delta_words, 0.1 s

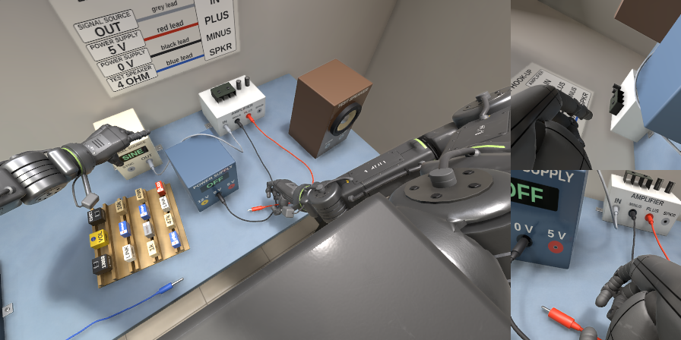R 41 613 281, -42 90 -13, -30 0 96, 13, tips 14 21 90, 14 58 92, 5 36 62, -8 34 56, -18 33 50. L -289 461 356, 4 84 55, -66 43 -61, 61, tips 13 11 103, 13 -89 104, 5 -37 62, -8 -34 56, -18 -33 50. Base. Head -32 57. Camera 1465, 0 84 54, 100 0 0

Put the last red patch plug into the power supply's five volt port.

R left 3 down 3 away 1 tipaway 0t500500500i500500500m500500499r500500500l500500499 L right 0 close 1t500499500i500501500m500500500r500500500l500500499 B500500500
